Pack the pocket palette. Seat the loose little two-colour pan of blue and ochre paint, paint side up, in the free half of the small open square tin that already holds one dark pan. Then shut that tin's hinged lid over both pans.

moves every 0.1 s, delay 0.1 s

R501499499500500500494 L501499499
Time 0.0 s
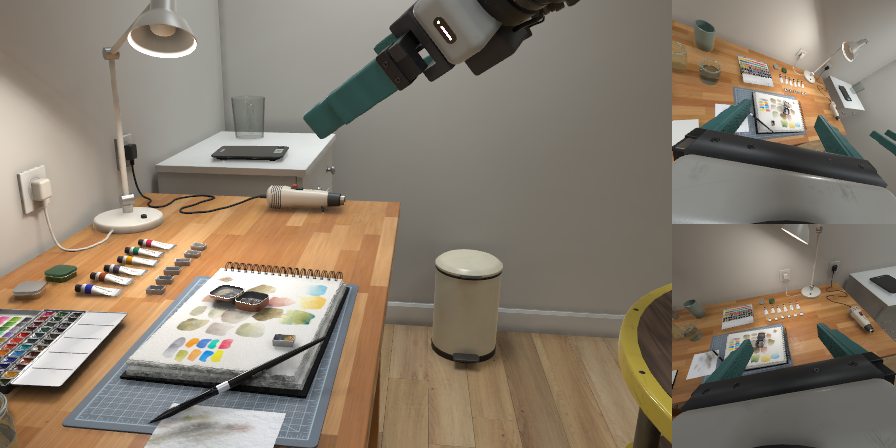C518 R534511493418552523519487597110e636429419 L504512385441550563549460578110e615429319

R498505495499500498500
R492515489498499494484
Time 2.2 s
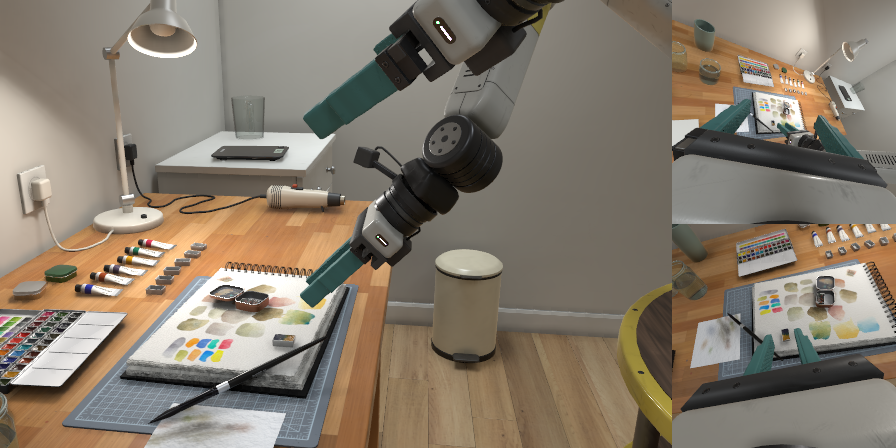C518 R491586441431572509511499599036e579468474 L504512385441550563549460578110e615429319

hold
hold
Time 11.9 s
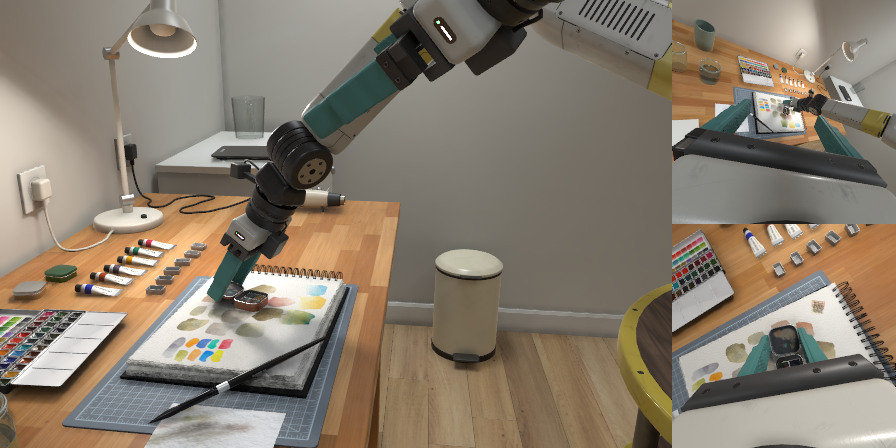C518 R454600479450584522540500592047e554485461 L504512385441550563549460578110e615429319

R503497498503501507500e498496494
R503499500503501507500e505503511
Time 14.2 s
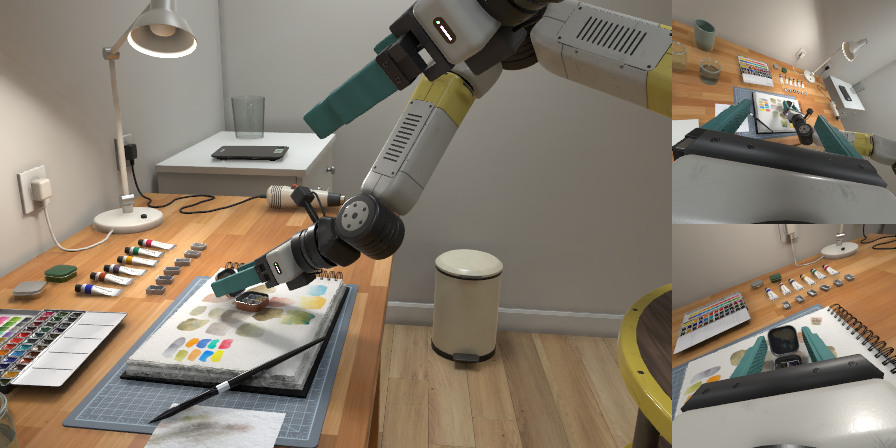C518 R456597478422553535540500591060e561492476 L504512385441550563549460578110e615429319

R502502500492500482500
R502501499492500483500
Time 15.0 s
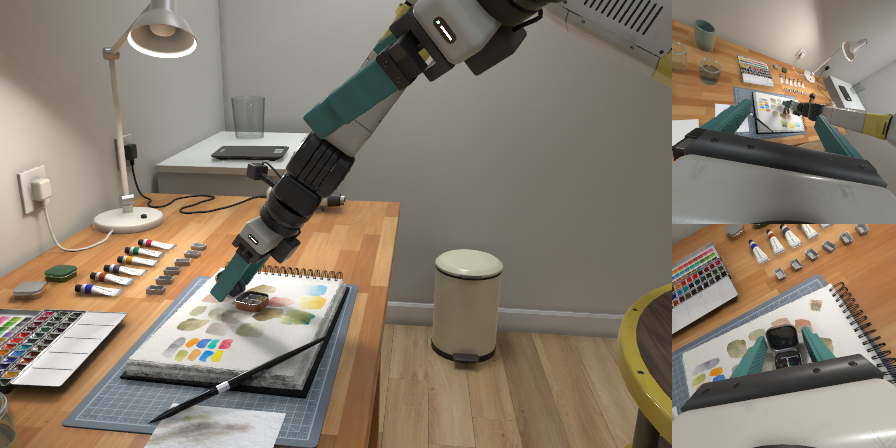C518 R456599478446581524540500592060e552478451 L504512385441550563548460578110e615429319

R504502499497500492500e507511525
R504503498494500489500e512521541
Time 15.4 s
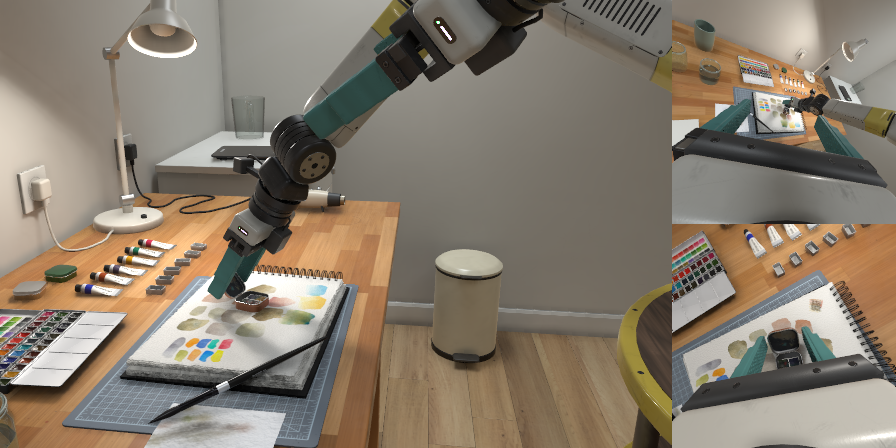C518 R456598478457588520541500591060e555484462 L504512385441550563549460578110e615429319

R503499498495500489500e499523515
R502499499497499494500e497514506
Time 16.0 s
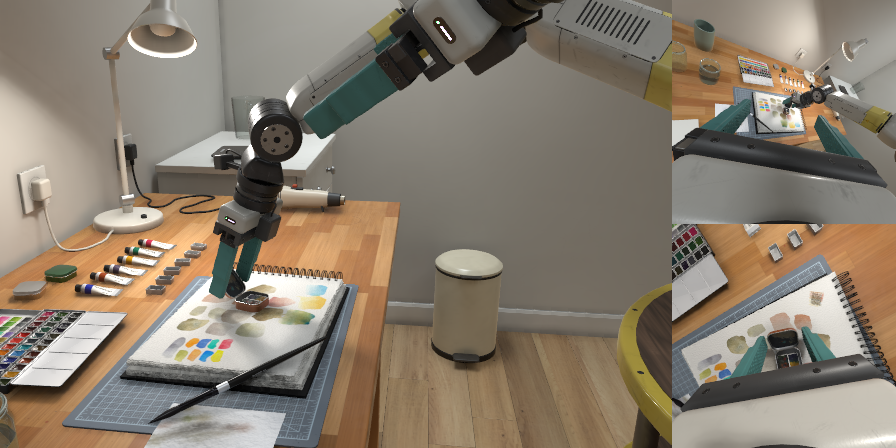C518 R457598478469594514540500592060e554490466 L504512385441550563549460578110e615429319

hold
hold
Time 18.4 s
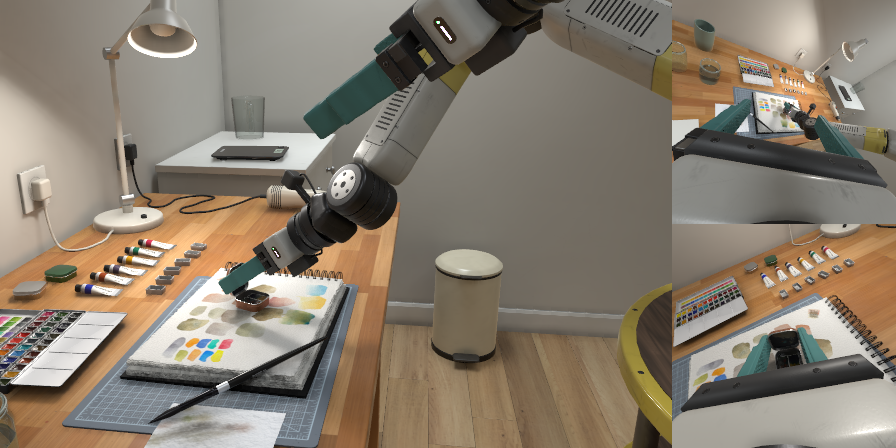C518 R459596477423554534541500591047e562491475 L504512385441550563549460578110e615429319

R504498498508500517500
R504499499508500516500
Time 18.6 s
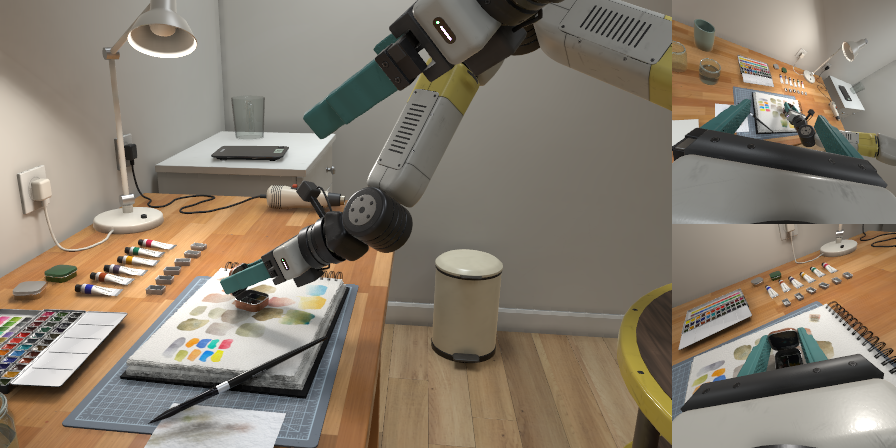C518 R460595476419545536541500591047e562494477 L504512385441550563549460578110e615429319

R504499498507500514500
R503499499505500511513
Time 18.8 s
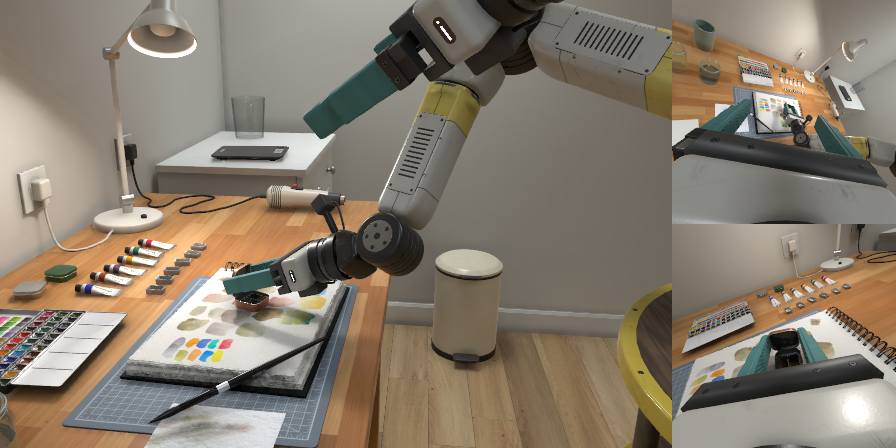C518 R460595476414533538540500591047e561501479 L504512385441550563549460578110e615429319

R502500499503500506500
hold
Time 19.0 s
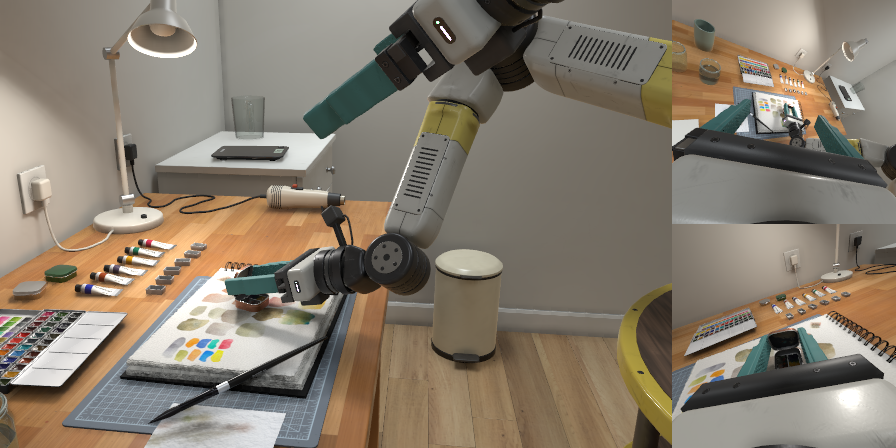C518 R461595476411524539540500591047e561506480 L504512385441550563549460578110e615429319

hold
R501499500
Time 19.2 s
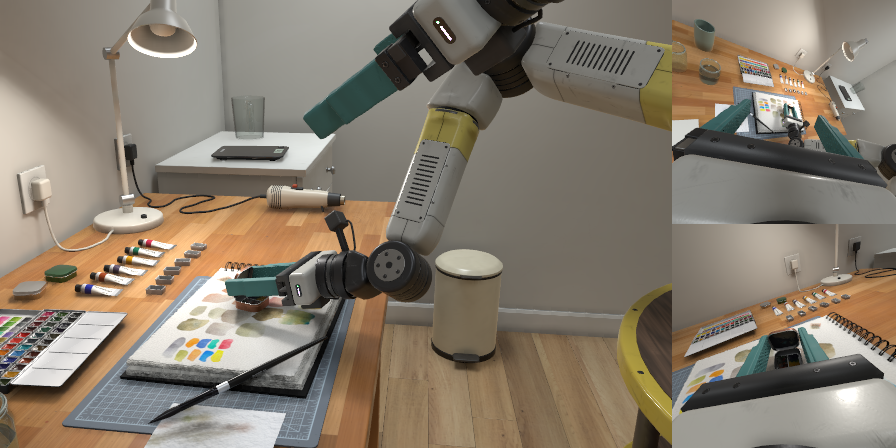C518 R461595476411522539540500591059e560507481 L504512385441550563549460578110e615429319

hold
R500496500499500499500
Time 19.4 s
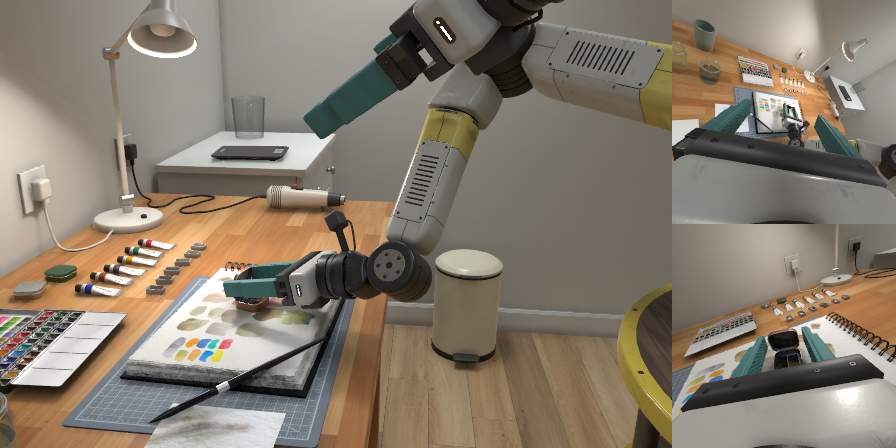C518 R461595476411522539540500591060e560507481 L504512385441550563549460578110e615429319

R498489501497500493500
R497482503495500487500
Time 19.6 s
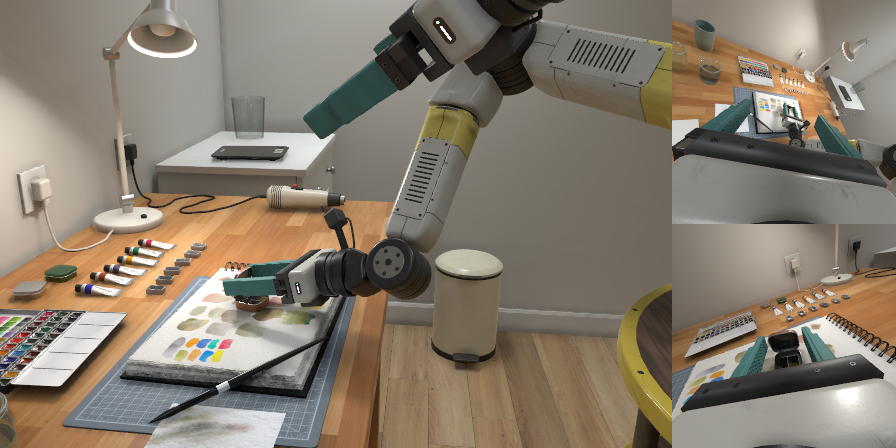C518 R461594476411525539540500591060e561506481 L504512385441550563549460578110e615429319

R497477503493500485500
R499480506493500485500
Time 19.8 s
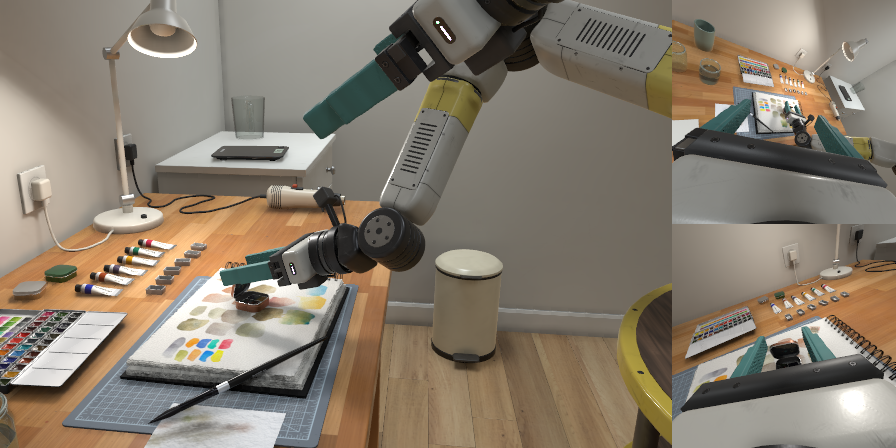C518 R459589477416539537541500591060e564492478 L504512385441550563549460578110e615429319

R504488513493500485500
R508497518494500487500
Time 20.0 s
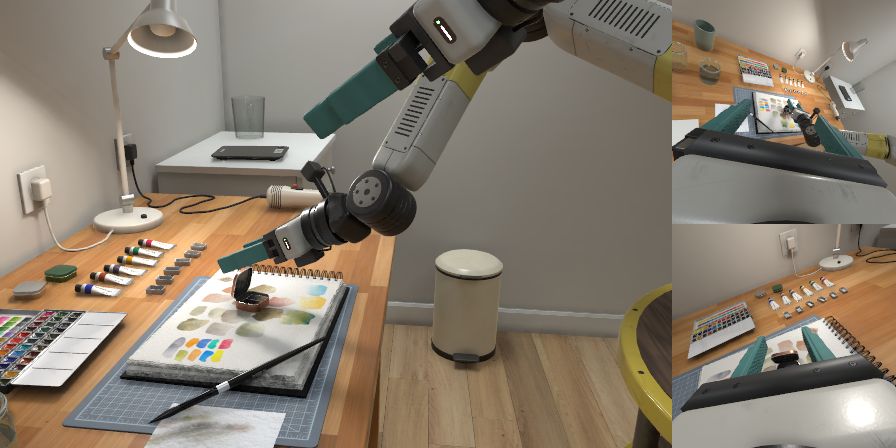C518 R459586479419547536540500591060e565488477 L504512385441550563549460578110e615429319

R510503516496500493500
R511507509
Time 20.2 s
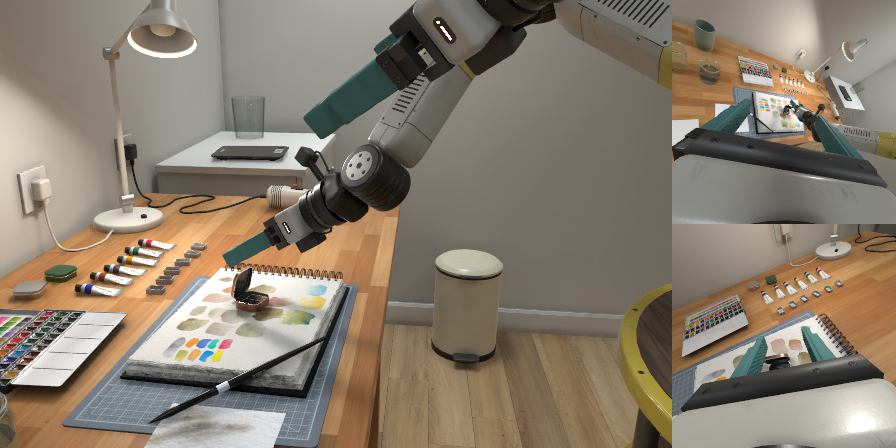C518 R462587484424556533540500591060e569481476 L504512385441550563549460578110e615429319

R513508501
R514508494
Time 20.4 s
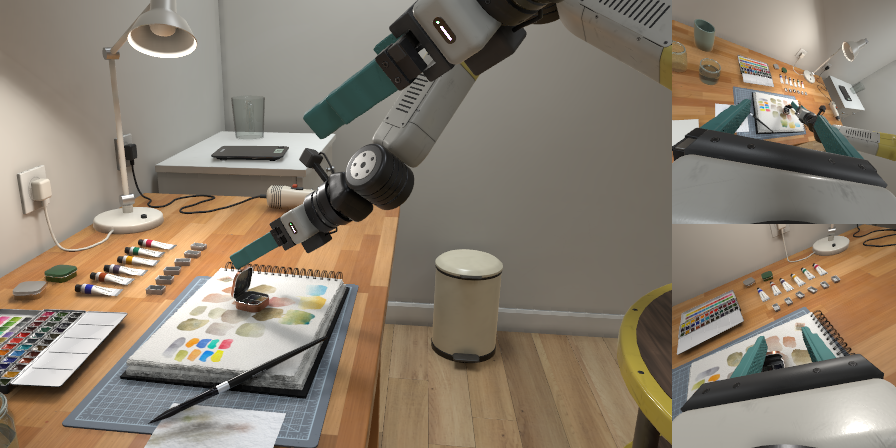C518 R464588485424556533540501591060e569482477 L504512385441550563549460578110e615429319

R515508493
R513509494
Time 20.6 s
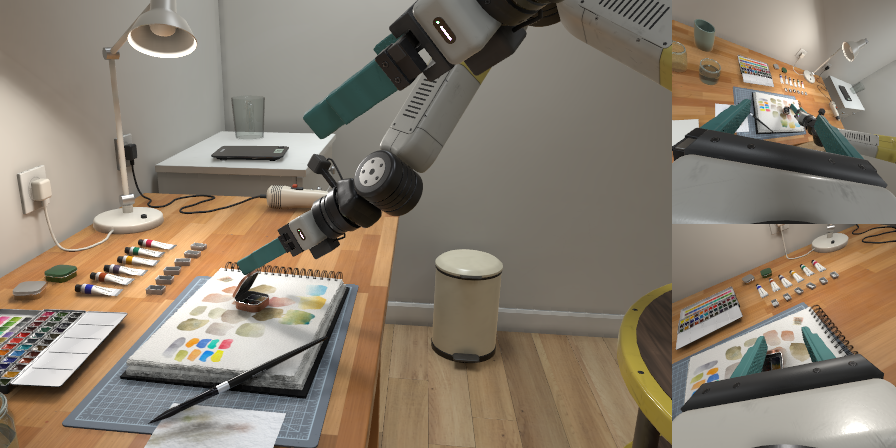C518 R467590483424556533541501591060e570482478 L504512385441550563549460578110e615429319

R511511494
R509512495
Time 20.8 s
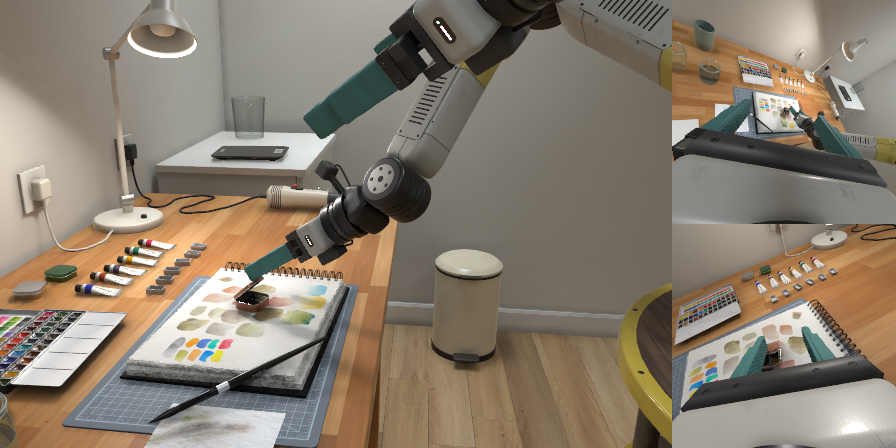C518 R469592482424556533540500591060e571484479 L504512385441550563549460578110e615429319

R508510497
R506509497e495505499
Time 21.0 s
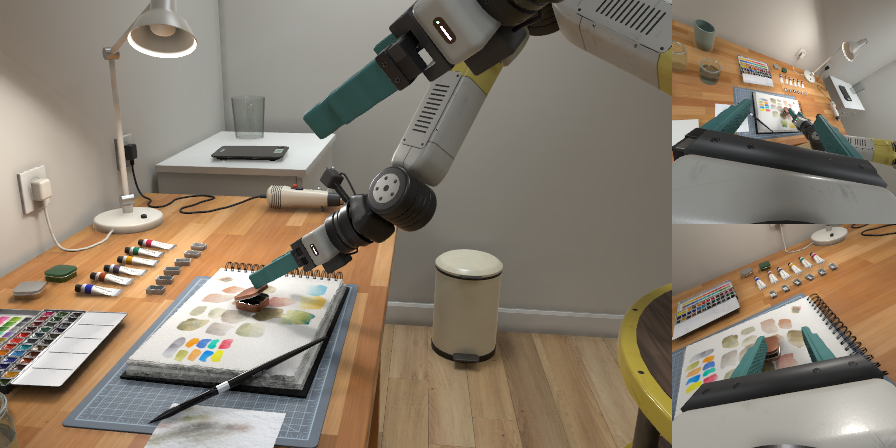C518 R471595481424556533540500591060e570486480 L504512385441550563549460578110e615429319

R503507498e494505498
R501506498e496506500
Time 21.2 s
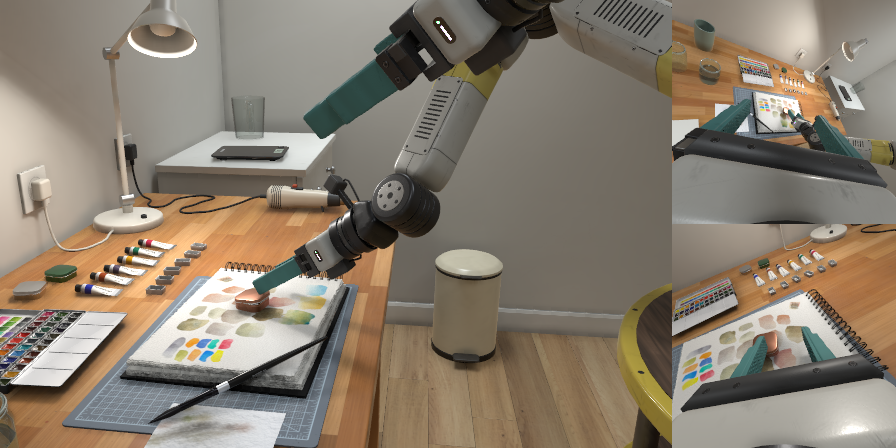C518 R472597481424556533540500592060e570487480 L504512385441550563549460578110e615429319

R502507500e497507501
R502507500e497507501
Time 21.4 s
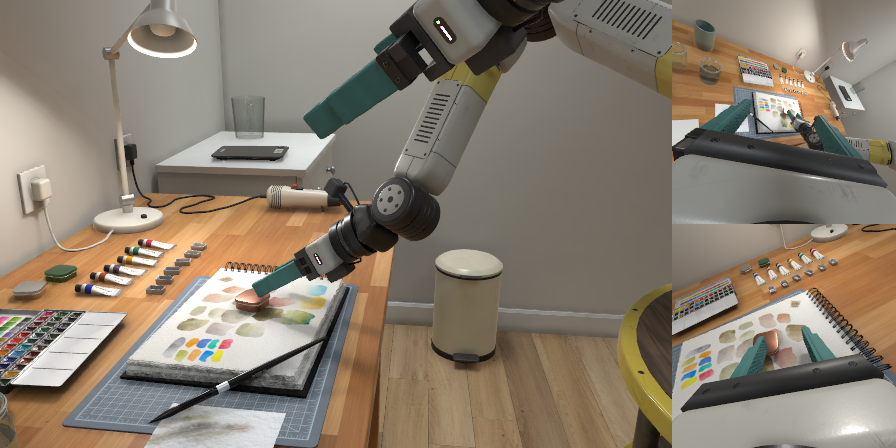C518 R472598481424555533540501591060e569488480 L504512385441550563549460578110e615429319

R502507500e497506501
Re497504499
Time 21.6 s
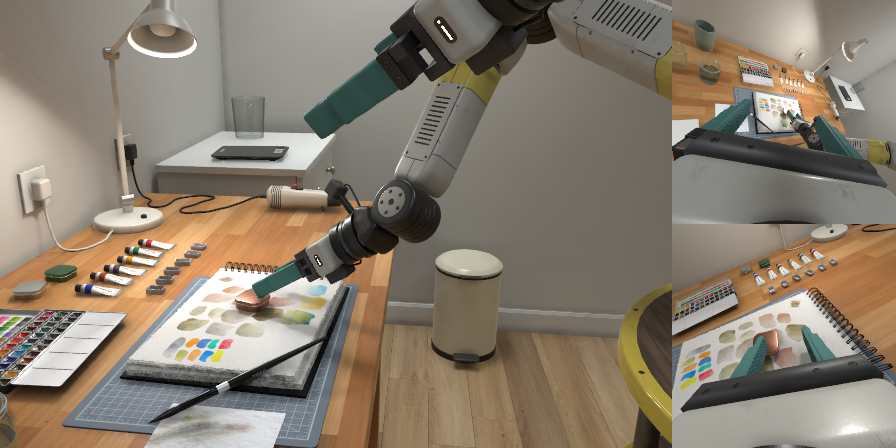C518 R472598481423555533540501591061e569489481 L504512385441550563549460578110e615429319

hold
R503506500501500497500
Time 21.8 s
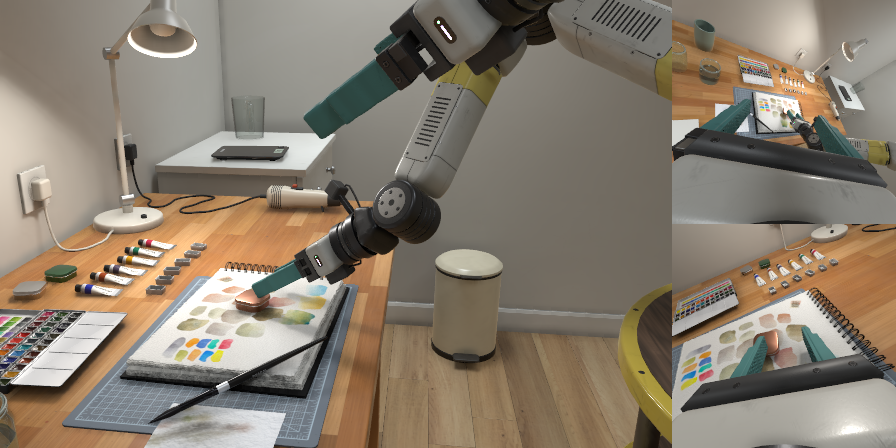C518 R472598481423554533540502591061e569489481 L504512385441550563549460578110e615429319

hold
hold
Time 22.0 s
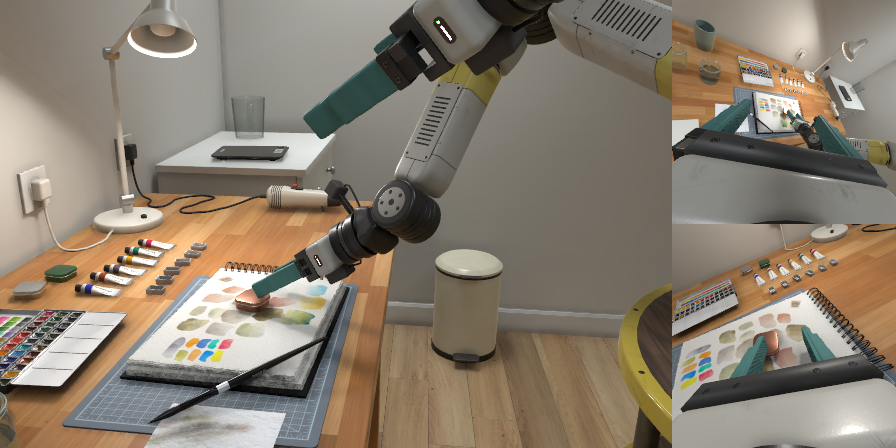C518 R472598481423555533540501591061e569489481 L504512385441550563549460578110e615429319

R504497499500500497506
R507487498499500495518
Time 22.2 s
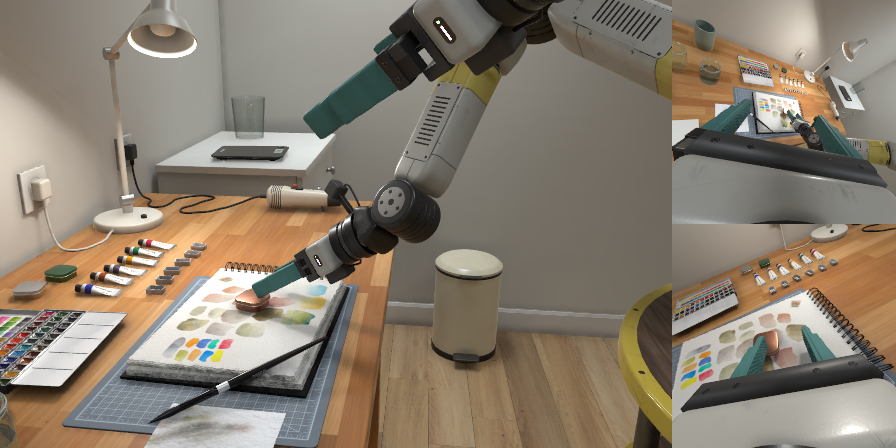C518 R472598481423555533540501591060e569489481 L504512385441550563549460578110e615429319

R512474495499500495500
R519466491499500494530
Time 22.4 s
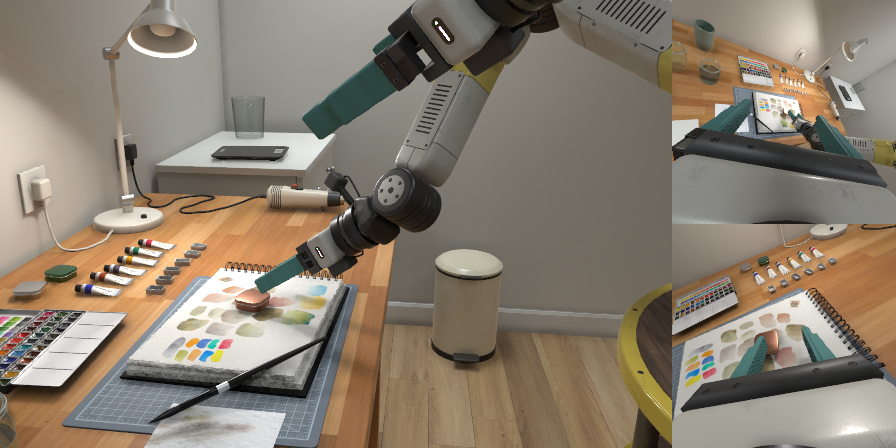C518 R474595480425558532540501591060e570485479 L504512386441550563549460578110e615429319

R526467487498500494500
R530472485498500494500
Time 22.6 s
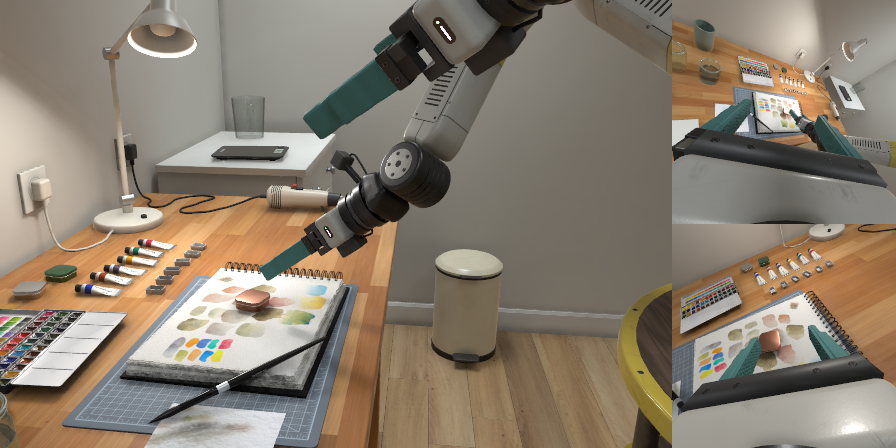C518 R478587478428562532540500591090e574475476 L504512385441550563549460578110e615429319

R527480488498500495500
R520487491498500497500
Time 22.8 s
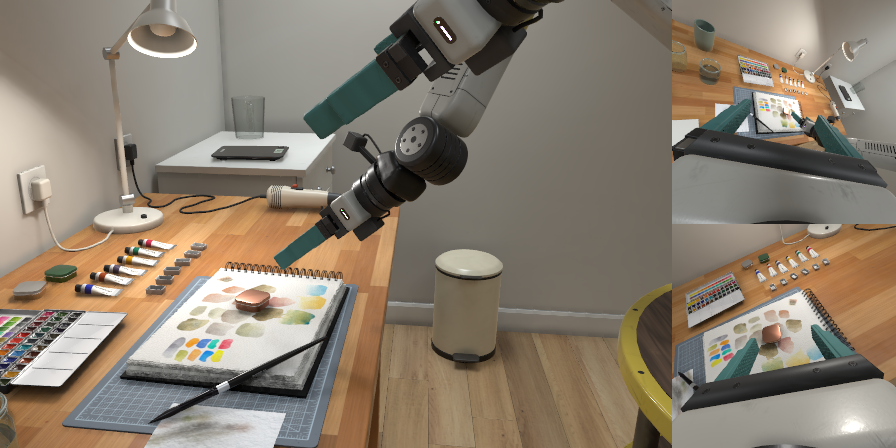C518 R485582475431565531540500591090e579466472 L504512385441550563549460578110e615429319

R511494495
hold
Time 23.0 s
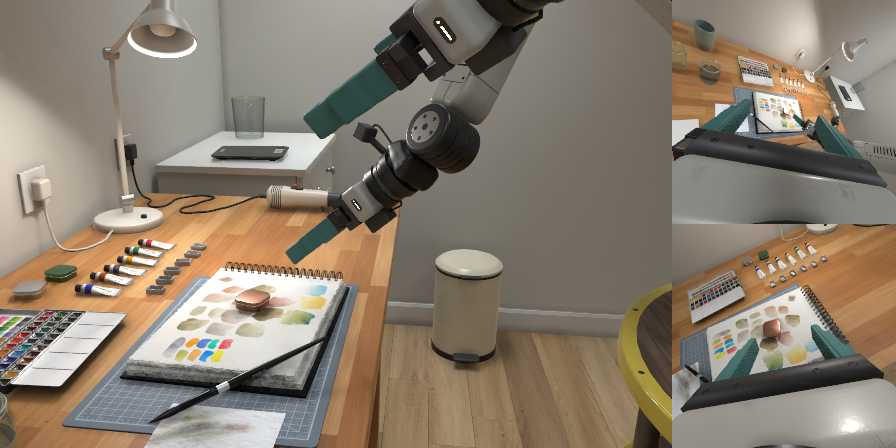C518 R489580474432567530540500591090e582462470 L504512385441550563549460578110e615429319

hold
hold
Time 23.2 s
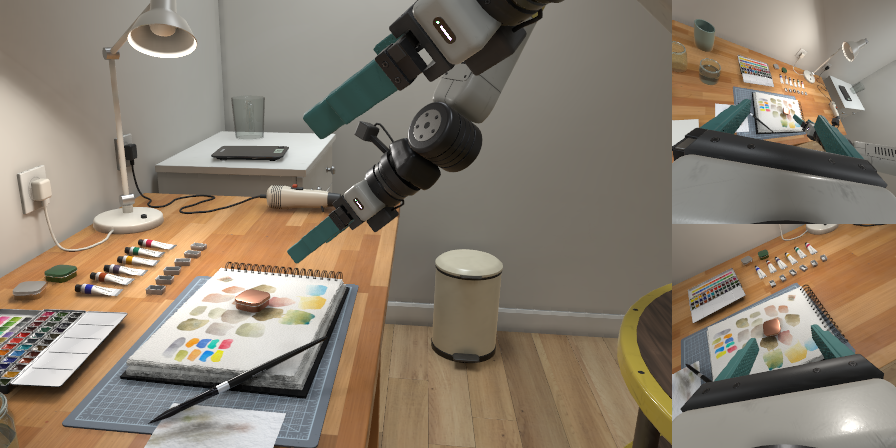C518 R489580473432567530540500591090e582461469 L504512385441550563549460578110e615429319

hold
hold
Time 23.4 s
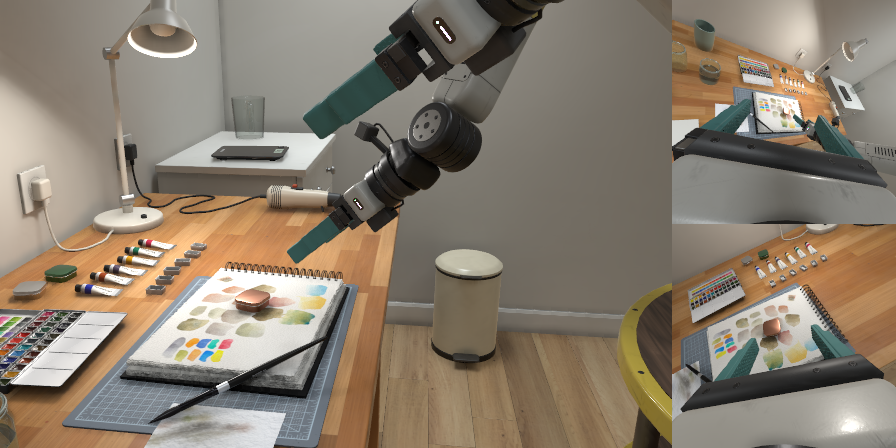C518 R489580473432567530540500591090e582461469 L504512385441550563549460578110e615429319

hold
hold
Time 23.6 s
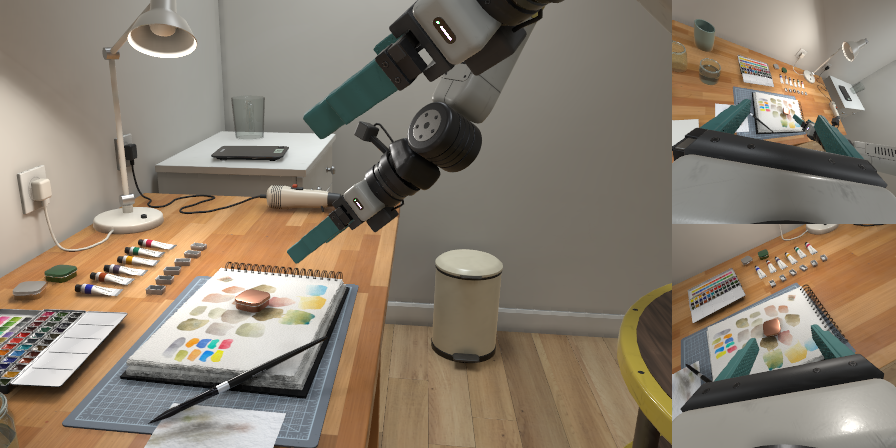C518 R489580473432567530540500591090e582461469 L504512385441550563549460578110e615429319

hold
hold
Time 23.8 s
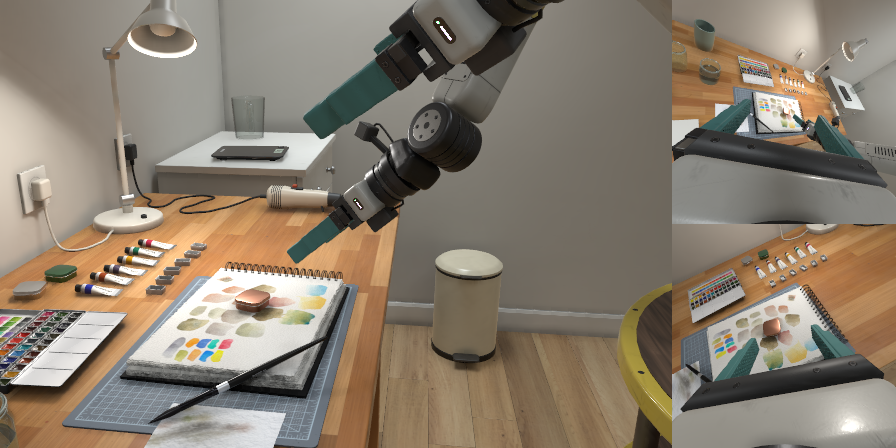C518 R489580473432567530540500591090e582461469 L504512385441550563549460578110e615429319

done
